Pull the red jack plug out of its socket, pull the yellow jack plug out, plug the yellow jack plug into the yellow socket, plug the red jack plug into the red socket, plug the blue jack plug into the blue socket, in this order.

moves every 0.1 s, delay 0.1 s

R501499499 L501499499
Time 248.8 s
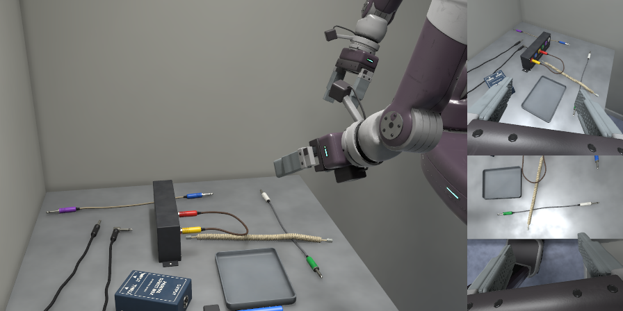C522 R565590557464591479468508594094e609485530 L531588457450554568585512552094e586494419

B500495498
B500483492
L500500502 B499468485
R500502507 B498456479
B498450476
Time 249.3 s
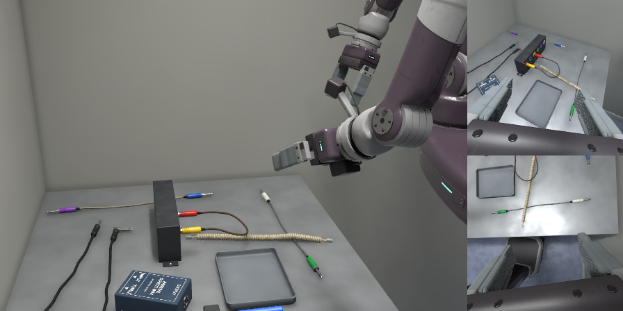C522 R570589575463591481472508596094e612485543 L531589477454553571587512548094e585494433

B499450476
B499456480
B499468485
B499484492
hold
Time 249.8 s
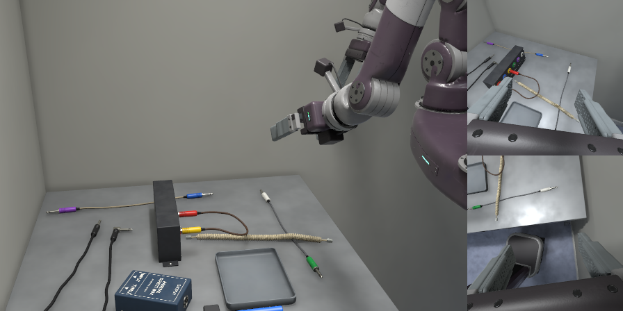C522 R578590597462591483478509597094e618485563 L533588501458554573590513543094e584494456

hold
hold
hold
hold
hold
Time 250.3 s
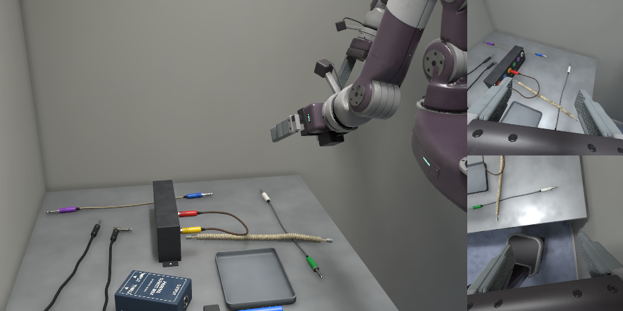C522 R578590595462591483478508597094e618485564 L533588499458554573590512543094e584494456

L501499499
hold
hold
R489505492500500500496
R477512485500500501490
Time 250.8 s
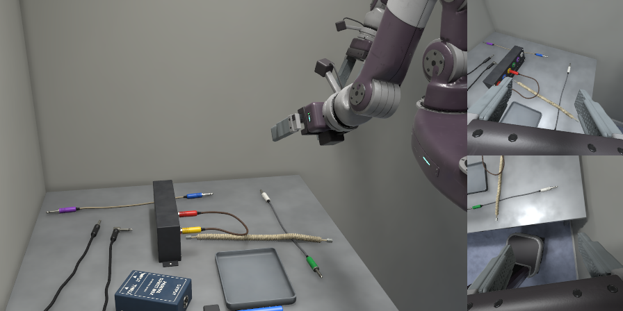C522 R574591593462591483478508597084e617485564 L533588499458554573590513543094e584494456

R468517479500500502500
R463519475500501502494
R461520473500501503500
R460519472500501504495 L499501499500500499492
R460519472500501505500 L491511499499498496500
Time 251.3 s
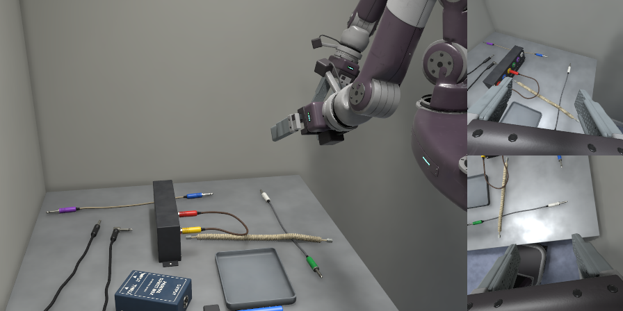C522 R556601582459590484479507597073e606490566 L532589499458554573590512543086e584494456

R461519473500501505494 L482523499497495491488
R460520473500501505500 L473533498494489485500
R459520473500501506494 L469539497491482480491
R459519473501501507500 L469539495489475478500
R461518474501501507494 L472534494487470480491
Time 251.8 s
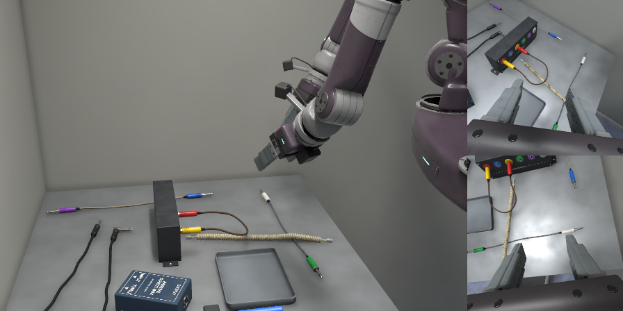C522 R531614566451586486480504598055e593502562 L516609498460577550572492569056e570501462

R464517474500501506500 L475529493488466486500
R467516476500501506494 L477524493489466493491
R475512481500501505500 L484517495492473497500
R485507489 L493510497496483499500
R491503493500500502500 L495506499499490501500
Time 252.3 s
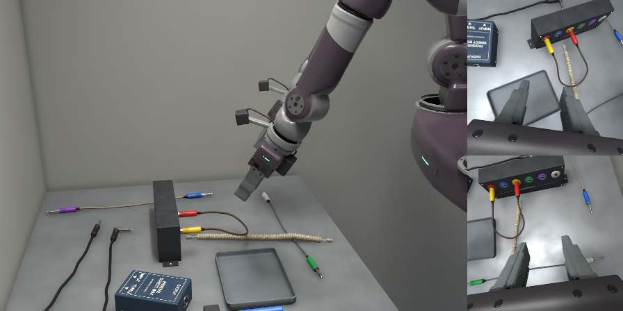C522 R518621557445583487481503598049e586514557 L507619495454586520534497594047e571511471

R493502493500500502500 L495505498499492502500
R493503493 L496506498499491501500
R492504494500500502500 L496505497499491501500
R491504495 L494506498499491502500e506518501
R492503494 L493506498498492502500
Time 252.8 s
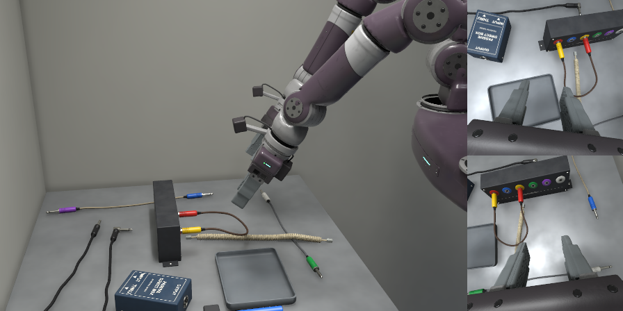C522 R512624554443581487481502598049e583519555 L503623494449585509517500599047e581527469

R493503494500501501500e497503498 L494506498498492502500e497510505
R486506490500501502494 L489511498499488504488
R475513483500500503500 L479522497500481507500
R466518477500500504491 L473527496501479509494
R462520475500501503500 L476524498501484509500
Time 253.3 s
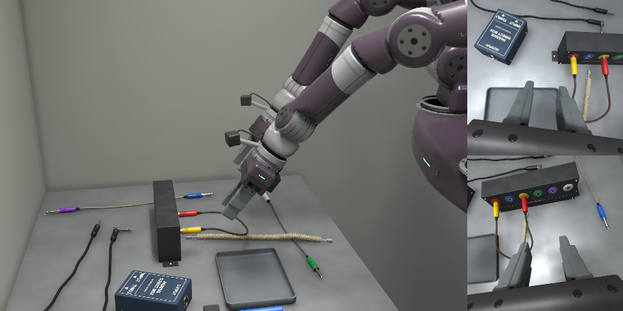C522 R499631546440579488482501598038e577528551 L493633493440580492488501599029e576540474

R462519474501501503494 L484516499501491507500
R464518474 L494506499e493508505
R468515476500500503497
R475512481 L502499500
R483508487500500502500
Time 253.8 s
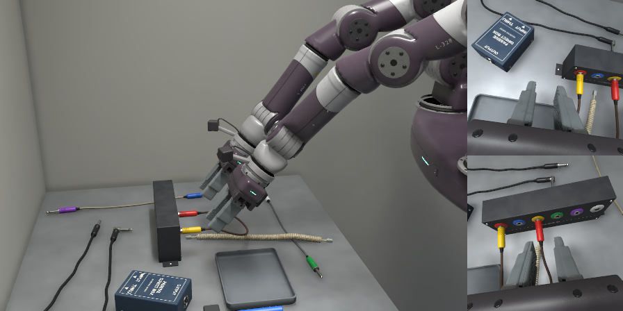C522 R483640534438577489483500599029e566544544 L490636493437577489483500599029e573545476

R492503494
hold
hold
hold
L501499500500499500500
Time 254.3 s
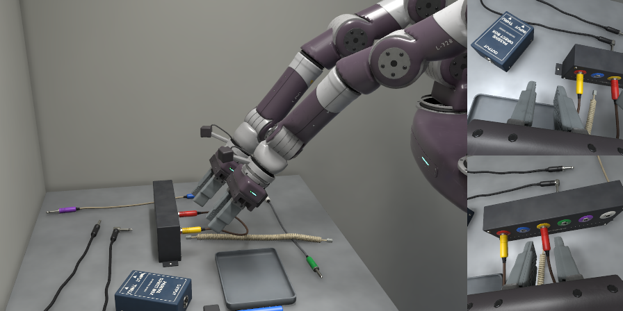C522 R481641533437577489483500599029e565546543 L490636493437577489483500599029e573545476

hold
R501499500
R501498500
hold
hold
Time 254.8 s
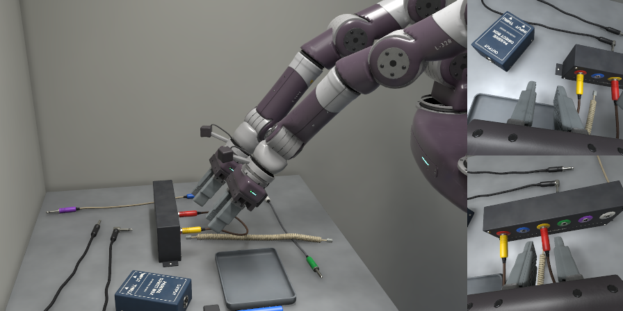C522 R480640533437577489483500599029e565546543 L490636493437577489483500598029e573545476

hold
R497506498
R491513497
R488518497
R488519497
R491516497
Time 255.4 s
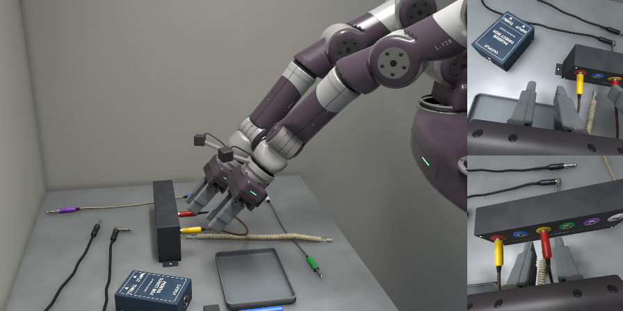C522 R475649532437577489483500599029e560553542 L490636493437577489483500598029e573545476

R495511499
R499505500
hold
hold
R501499500500500500471
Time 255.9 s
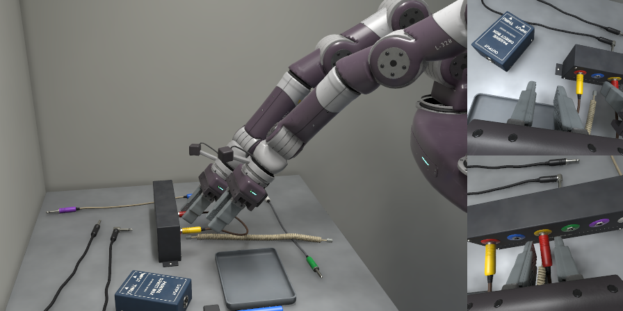C522 R474651532437577489483500599029e559557542 L490636493437577489483500598029e573545476

hold
hold
hold
R502499499
R506499500
R510499501
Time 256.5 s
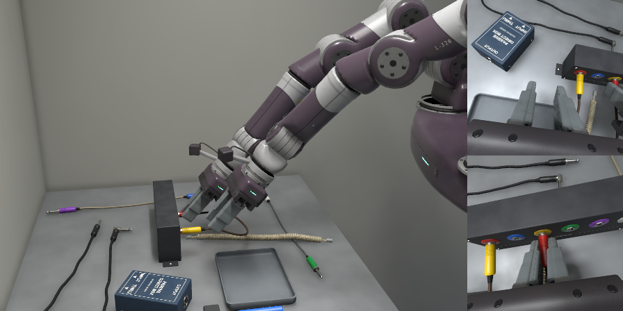C522 R474651532437577489483500599012e560557542 L490637493437577489483500598029e573545476

R518498502500500500500 L502498499
R525498503
R528498504
R526497505 L503498503
R516492511e506499502 L498502513e491502510
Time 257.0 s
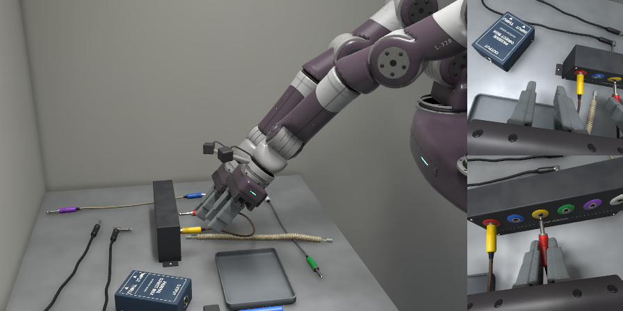C522 R484650534436576489483500599012e569556543 L490636493437577489483500598029e573545476

R507486518500500498500e504496505 L494507524e487505518
R499480526501500496500 L493509534
R497477533501500495500 L494509539
R498479527501500496500 L496506534
R499485518501501497500 L498504525
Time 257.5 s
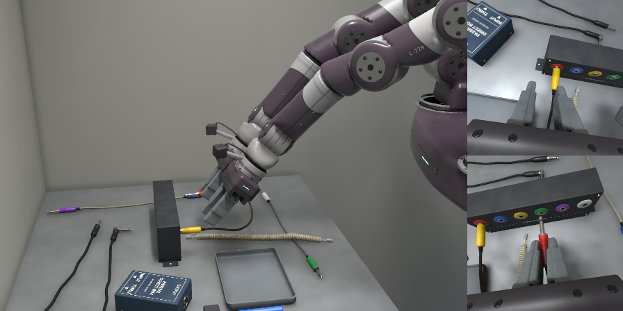C522 R484640547441580490483500599012e567545550 L486641511437577488482501598029e567550488

R500491509 L499501512
R500497502500500499500 L500499503
hold
R501499499
hold
